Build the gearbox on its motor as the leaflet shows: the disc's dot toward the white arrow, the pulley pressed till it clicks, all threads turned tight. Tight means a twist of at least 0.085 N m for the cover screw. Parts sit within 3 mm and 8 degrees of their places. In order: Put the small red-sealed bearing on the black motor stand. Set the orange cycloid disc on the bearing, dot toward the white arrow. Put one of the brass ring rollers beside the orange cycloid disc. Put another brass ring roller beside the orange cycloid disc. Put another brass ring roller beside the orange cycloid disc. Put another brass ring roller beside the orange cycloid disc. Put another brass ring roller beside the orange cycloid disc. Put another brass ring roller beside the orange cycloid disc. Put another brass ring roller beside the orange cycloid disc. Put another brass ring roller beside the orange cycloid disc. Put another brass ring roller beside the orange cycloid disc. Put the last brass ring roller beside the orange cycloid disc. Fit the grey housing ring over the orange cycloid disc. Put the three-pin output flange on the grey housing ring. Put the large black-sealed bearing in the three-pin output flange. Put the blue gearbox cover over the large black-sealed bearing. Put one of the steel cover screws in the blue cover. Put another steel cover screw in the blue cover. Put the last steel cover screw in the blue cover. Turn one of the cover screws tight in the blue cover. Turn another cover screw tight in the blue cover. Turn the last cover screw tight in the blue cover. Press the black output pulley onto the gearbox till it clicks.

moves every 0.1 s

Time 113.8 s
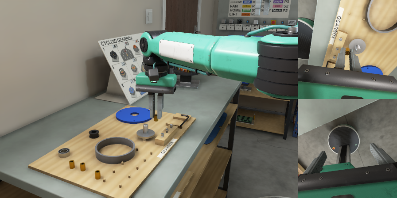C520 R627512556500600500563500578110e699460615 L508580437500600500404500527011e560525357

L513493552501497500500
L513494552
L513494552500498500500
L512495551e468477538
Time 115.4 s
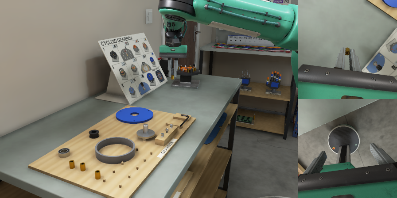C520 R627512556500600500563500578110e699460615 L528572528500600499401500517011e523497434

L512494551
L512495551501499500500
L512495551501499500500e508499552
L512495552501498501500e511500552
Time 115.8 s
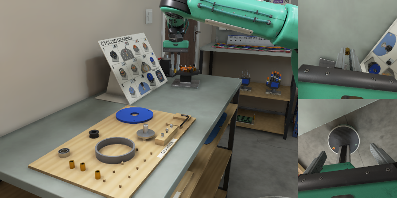C520 R627512556500600500563500578110e699460615 L533571551500600500401500515011e525497457

L513494552501498501500e514502552
L512495550e516504549
L511495548501498501500e518505547
L510496541e518506541
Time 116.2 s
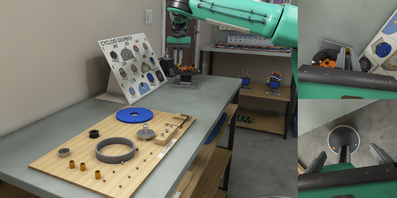C520 R627512557500600500563500578110e699459615 L538569573500600500401500512011e531497478

L509496535501498500500e517507536
L507497531e517506532
L506500528e517507530
L506504525e516511528
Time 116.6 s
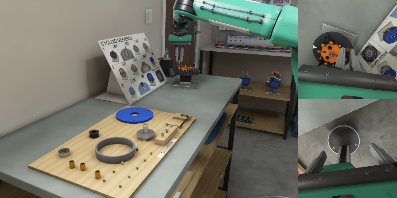C520 R627512557500600500563500578110e699460615 L541569586500600500401500511011e539500492

L505507521
L503508512
L501506503
hold
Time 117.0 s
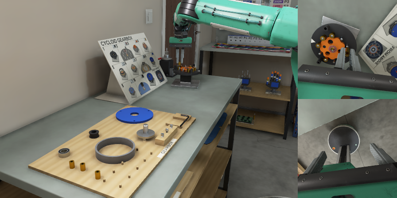C520 R627512557500600500563500578110e699460615 L542572591500600500401500511011e543503498

L500500498
hold
hold
hold
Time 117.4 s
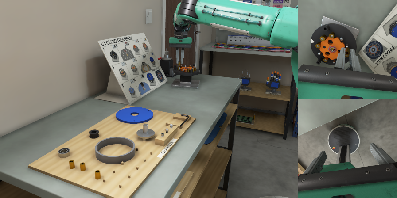C520 R627512557500600500563500578110e699460615 L542572592500600500401500511011e543503498

hold
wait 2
L500499497
hold
L500499497
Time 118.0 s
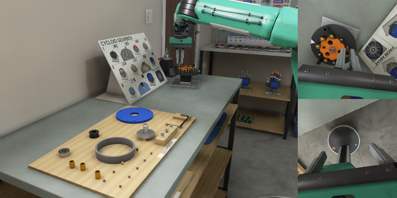C520 R627512557500600500563500578110e699460615 L542572591500600500401500511011e542503498

hold
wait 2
L500500499
L501502499
L501504498
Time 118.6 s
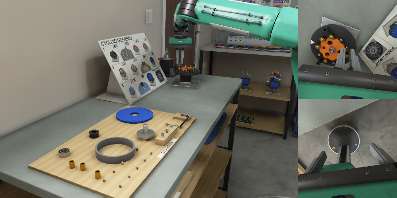C520 R627512557500600500563500578110e699460615 L542573591500600500401500511011e542503498

L501505498
L500505498
L500505499
L500504499
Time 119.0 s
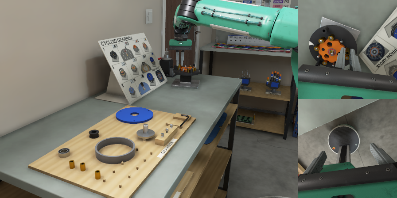C520 R627512557500600500563500578110e699460615 L543575591500600500401500511011e542505498

L500505498
L500505498
L500505498
L500504498
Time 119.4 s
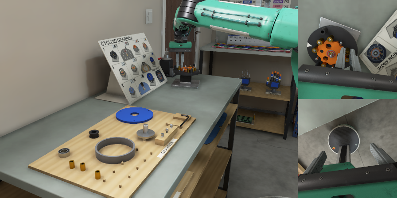C520 R627512557500600500563500578110e699460615 L543578591500600500401500511011e542506498

L500504498
L500503499
hold
hold
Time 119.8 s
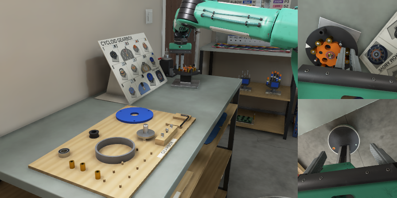C520 R627512557500600500563500578110e699460615 L543580591500600500401500511011e542507499

L500499498500500501510
L500499498500500501507
L500499498500500500500
hold
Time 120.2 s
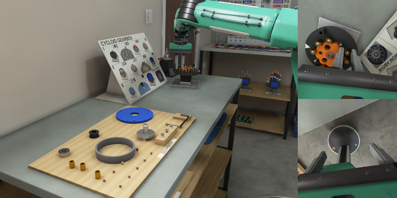C520 R627512557500600500563500578110e699460615 L542580591500600500401500511018e542507499

L501498499
L501490499
L500481497
L497480490
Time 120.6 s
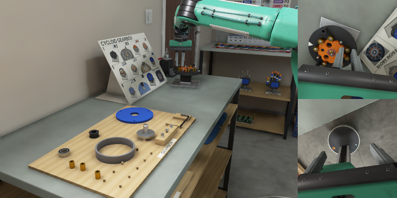C520 R627512557500600500563500578110e699460615 L542575590500600500401500511018e542505498

L493484481500499500505
L487491467500498500500
L482497455500497500500
L479500449500497500500
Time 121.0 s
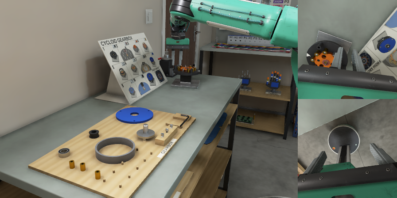C520 R627512557500600500563500578110e699460615 L536572575499600501400499507023e534500485

L480501448500498499500
L480502448499496499500e482496454
L479502448499493500500e485496454
L479503448500493500500e487498453
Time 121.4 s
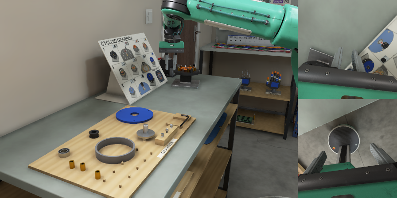C520 R627512557500600500563500578110e699460615 L527573553499600500400499500023e526498464

L480504448500495499500e490499454
L480503449499496499500e493500454
L480502448499496500500
L480503449499496500500
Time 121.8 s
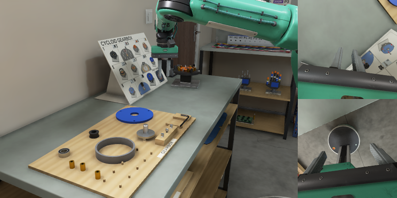C520 R627512556500600500563500578110e699460615 L517575531500600500400500494023e523498443

L479502448500496500500
L480503448500496500500
L480503448500496500500
L480503450499496500500e506505458
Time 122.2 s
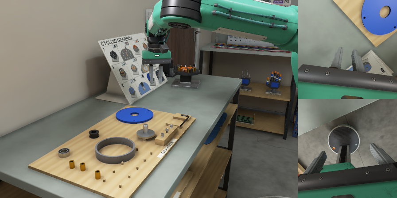C520 R627512556500600500563500578110e699460615 L508576509500600501401500487023e523501420

L480503450499496500500e508505460
L480503450500496500500e510506459
L480503449500496500500
L481502449499496500500
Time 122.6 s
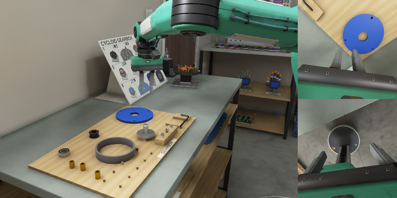C520 R627512556500600500563500578110e699460615 L499578487500600501402500482023e528504402

L481503449499496500500
L480503450500496500500
L480503449500496500500
L480502450499496500500
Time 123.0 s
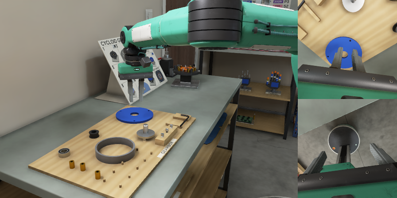C520 R627512556500600500563500578110e699460615 L489580464500600501403500476023e535510386

L480502450499495500500e515507476
L481503450500495501500e514507479
L481502449500496501500
L481502450499496500500
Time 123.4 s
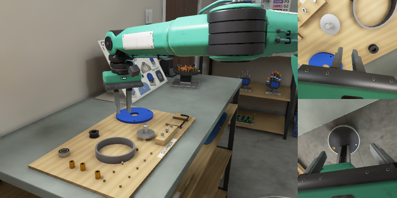C520 R627512556500600500563500578110e699460615 L480581442500600501405500469023e542514374

L480503450499496500500
L480503449500496500500
L480502449500496500500
L481502452499495501500
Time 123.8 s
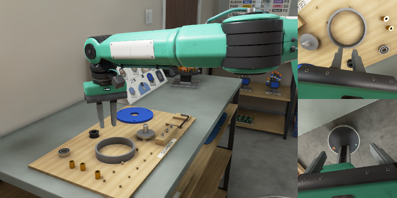C520 R627512556500600500563500578110e699460615 L471583421501600501407501463023e547517368

L482502454499495501500
L485502460499495501500
L487502467500495500500
L489504471
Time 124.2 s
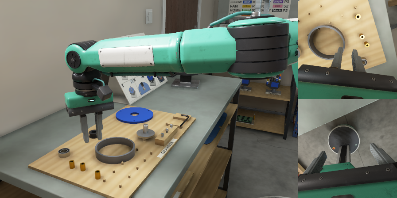C520 R627512556500600500563500578110e699460615 L464584404501600501410501457023e549519366

L489506472
L491511475499500501500
L493514479
L497513488
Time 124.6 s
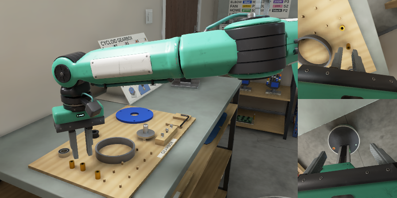C520 R627512556500600500563500578110e699460615 L460590394500600500410500456023e548519367

L499509496
L501504499
hold
hold
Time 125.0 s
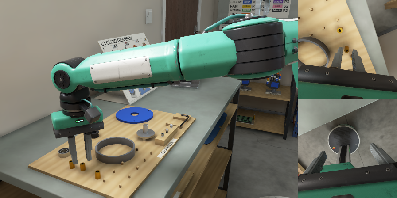C520 R627512556500600500563500578110e699460615 L460592394500600500410500457023e548520368

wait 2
L501498501
L502498502
L502498502
L502498501
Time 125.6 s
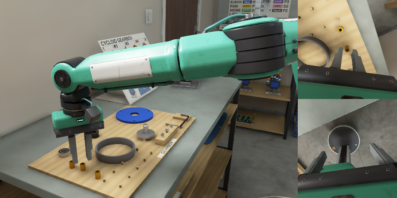C520 R627512556500600500563500578110e699460615 L460592394500600500410500457023e548520367

hold
hold
L501503501
L501508502
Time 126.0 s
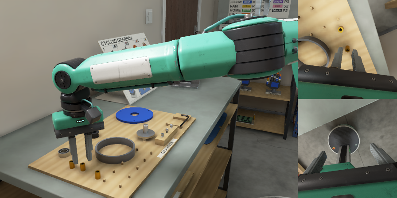C520 R627512556500600500563500578110e699460615 L460593394500600500410500457023e548520368

L501510502
L501509501
L501504500
hold
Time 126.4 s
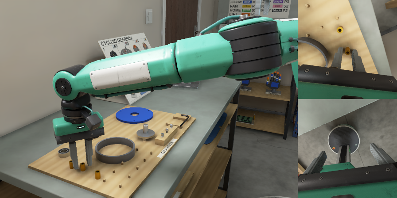C520 R627512556500600500563500578110e699460615 L459597395500600500410500457023e547520369

hold
L501498500500500500477
hold
hold
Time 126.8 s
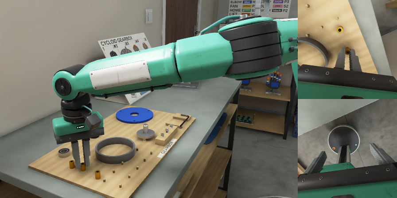C520 R627512556500600500563500578110e699460615 L459597395500600500410500457011e547520369

L502499500
hold
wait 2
L501489500
L502480501
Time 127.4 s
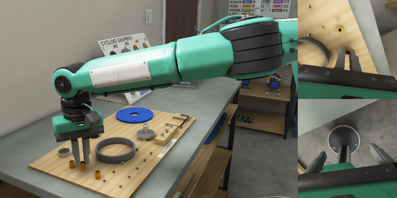C520 R627512556500600500563500578110e699460615 L459594395500600500410500457011e547520368

L503475504
L506477510
L514481525
L520485539
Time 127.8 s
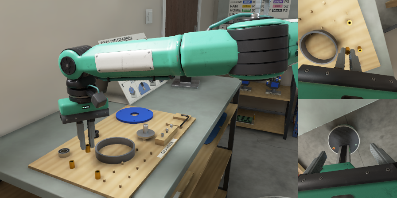C520 R627512556500600500563500578110e699460615 L463586402500600500410500457011e549520366

L524489547500502500500
L526492549501503500500e497496504
L526494549501503500500e495494506
L525494549e492494509
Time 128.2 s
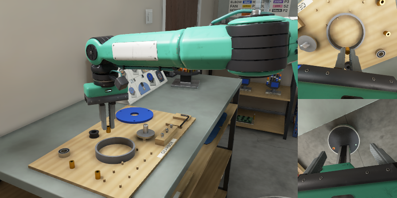C520 R627512556500600500563500578110e699459615 L474583423499600500408499460011e549518367

L525494549500502499500e490494512
L526494549500502499500e488492514
L526494549500502500500
L526494549501502500500
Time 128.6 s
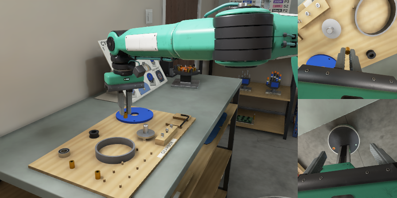C520 R627512556500600500563500578110e699460615 L485581444499600499407499462011e544515372

L526494548501502500500
L526494549500502500500
L526494549500502500500
L525494549501502500500e482487529
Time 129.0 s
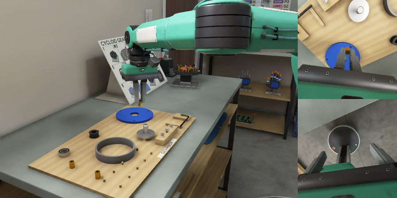C520 R627512556500600500563500578110e699460615 L495579465499600500406499465011e538512381

L525493548501502500500e482484533
L526493549500502500500
L526494549500502500500
L526494549
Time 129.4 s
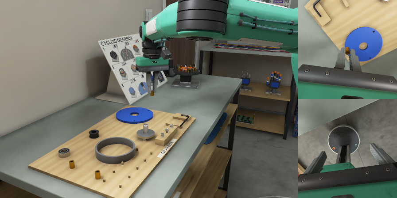C520 R627512556500600500563500578110e699460615 L506577487499600500405499468011e530506395

L525494549501502500500
L525494548e487489544
L525494548500502500500e489487547
L525493548500502500500
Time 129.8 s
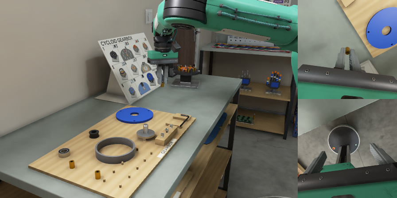C520 R627512556500600500563500578110e699460615 L517575508500600500404499471011e524501414

L526494549501502500500
L525494548501502500500
L525494548500502500500e498493551
L525495548500502500500e501493552
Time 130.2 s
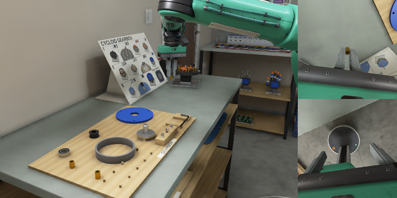C520 R627512556500600500563500578110e699460615 L527572529500600499404500473011e522498435

L526494549501502500500e503496550
L525494547501502500500e506497551
L525494548500503500500
L525494547500503500500
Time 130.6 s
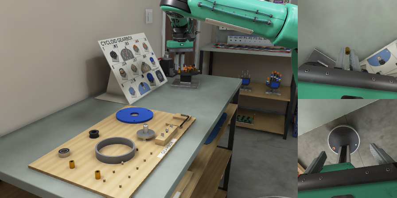C520 R627512556500600500563500578110e699460615 L538570550500600499403500477011e525496457

L525494548501503500500
L525495548501502501500
L525495548501502501500
L525496547
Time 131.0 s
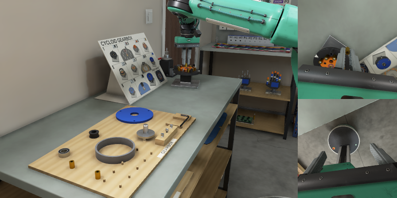C520 R627512557500600500563500578110e699460615 L549569571500600500402500480011e532497478

L525496547501501500500
L524497547501501500500
L522498543501502500500e529505543
L520500536e527507537
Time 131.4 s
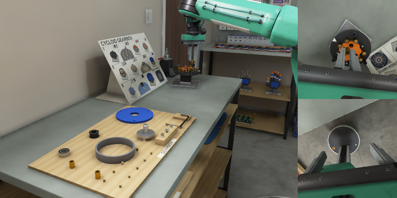C520 R627512557500600500563500578110e699460615 L559568591500600500402500482011e543499498

L515504528501501501500e522510529
L511508520
L505508511
L501507503
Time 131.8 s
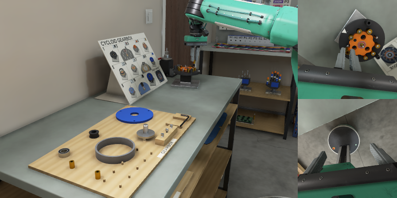C520 R627512557500600500563500578110e699459615 L563571599500600500402500483011e550503507

L500504499
hold
hold
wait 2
L500499497
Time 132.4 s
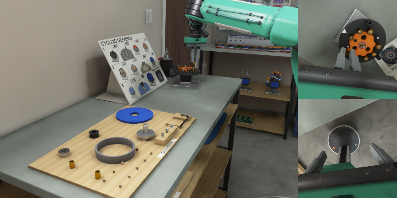C520 R627512557500600500563500578110e699459615 L563572599500600500402500483011e550503507

L499499496
hold
hold
hold
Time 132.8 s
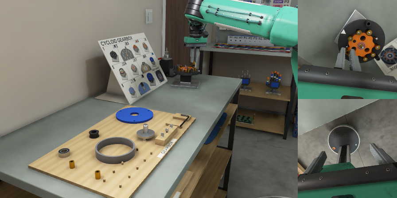C520 R627512557500600500563500578110e699459615 L563572599500600500402500483011e550503507

L501500499
L501502498
L501504498
L500504498
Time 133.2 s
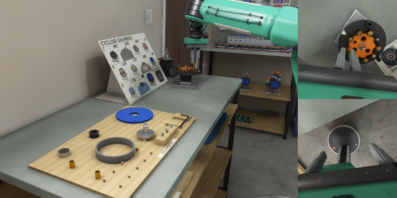C520 R627512557500600500563500578110e699459615 L563574598500600500402500483011e550504507

L500504499
L501505499
L501505499
L501505498
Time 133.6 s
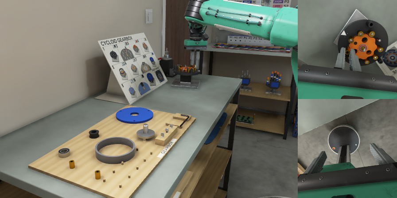C520 R627512557500600500563500578110e699459615 L563576599500600500402500482011e550505507

L501504498
L500504498
L500505499
L500505499
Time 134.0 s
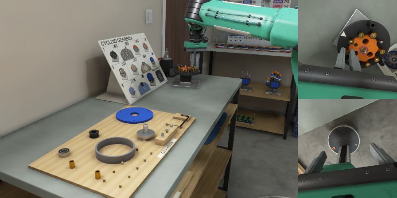C520 R627512557500600500563500578110e699459615 L563579599500600500402500483011e550507507

L500503498
hold
L500500498
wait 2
L500500499500500500510
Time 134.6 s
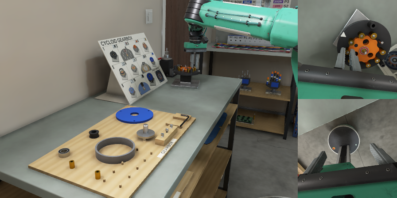C520 R627512557500600500563500578110e699459615 L563579599500600500402500483011e549507507

L500500499500500500507
hold
hold
L501495498
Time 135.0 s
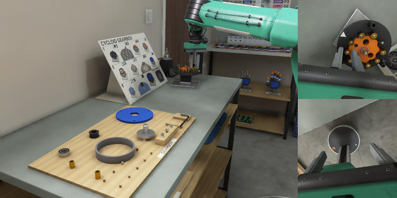C520 R627512557500600500563500578110e699459615 L563580599500600500402500482020e550507507

L501486498
L499480496
L495482488
L489488477500501500505
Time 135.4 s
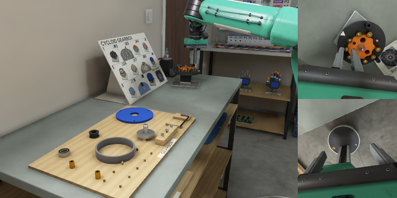C520 R627512557500600500563500578110e699459615 L562573597500600500402500483018e548504505

L481493465500503500500
L476496456500503499500
L474498452499503499500
L474499451499503500500e476493458
